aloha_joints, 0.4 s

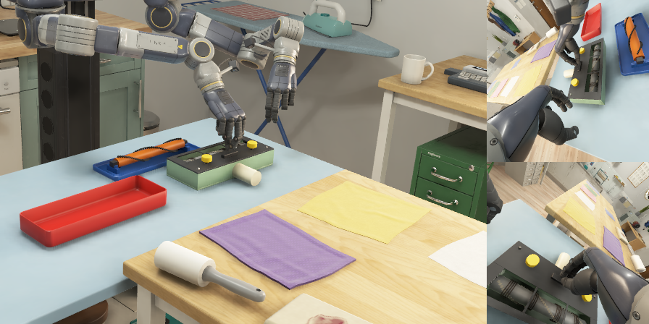R joints 11 99 -102 73 67 -65 70, 618 -5 81, 1 -1 -100, 100 1 1, 0, tips 15 43 124, 24 52 125, 6 51 125, -10 41 62, -21 39 56. L joints 43 73 -59 77 81 -81 -26, 578 192 109, 0 0 -100, -61 79 0, 38, tips 15 -20 125, 23 -73 125, 6 -73 125, -10 -40 66, -22 -39 59. Torso joints 525. Base. Camera 1862 -1254 768, -64 67 -38, 70 71 7
[0.743, 1.268, -1.029, 1.342, 1.405, -1.415, -0.459, 0.39, 0.015, -0.020, 0.125, 0.023, -0.073, 0.125, 0.006, -0.073, 0.125, -0.010, -0.040, 0.066, -0.022, -0.039, 0.059, 0.195, 1.731, -1.781, 1.268, 1.169, -1.129, 1.213, 0.00, 0.015, 0.043, 0.124, 0.024, 0.052, 0.125, 0.006, 0.051, 0.125, -0.010, 0.041, 0.062, -0.021, 0.039, 0.056, 0.525, 0.000, 0.000, 0.000]

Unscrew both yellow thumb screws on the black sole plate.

[0.522, 1.319, -0.994, 1.044, 1.552, -1.510, -0.892, 0.52, 0.015, -0.014, 0.125, 0.023, -0.079, 0.125, 0.006, -0.080, 0.125, -0.010, -0.040, 0.066, -0.021, -0.039, 0.059, 0.194, 1.732, -1.780, 1.268, 1.170, -1.131, 1.213, 0.50, 0.015, 0.014, 0.124, 0.023, 0.079, 0.125, 0.007, 0.079, 0.125, -0.010, 0.041, 0.065, -0.021, 0.039, 0.060, 0.525, 0.000, 0.000, 0.000]
